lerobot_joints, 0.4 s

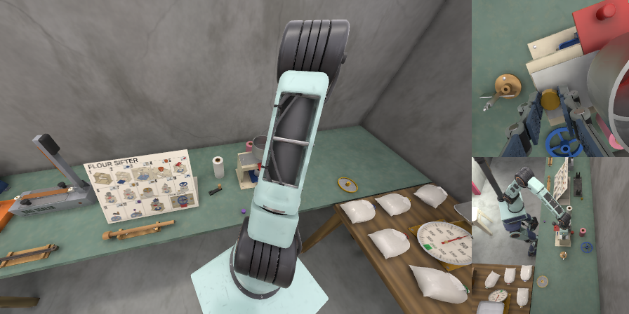R joints 47 32 -6 98 5 51 149, 356 -394 176, 1 1 -100, 40 92 1, 25. Torso joints 371. Base. Camera -12 93 728, 59 -36 -73, -52 -85 0
{"j1.pos": 46.7, "j2.pos": 32.1, "j3.pos": -5.5, "j4.pos": 97.6, "j5.pos": 4.7, "j6.pos": 50.5, "j7.pos": 149.4, "grip.pos": 18, "t1.pos": 371.2, "forward.pos": 0.0, "left.pos": 0.0, "turn_left.pos": 0.0}

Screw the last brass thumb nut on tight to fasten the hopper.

{"j1.pos": 46.4, "j2.pos": 32.4, "j3.pos": -5.7, "j4.pos": 97.1, "j5.pos": 4.7, "j6.pos": 51.1, "j7.pos": 149.9, "grip.pos": 25, "t1.pos": 371.3, "forward.pos": 0.0, "left.pos": 0.0, "turn_left.pos": 0.0}
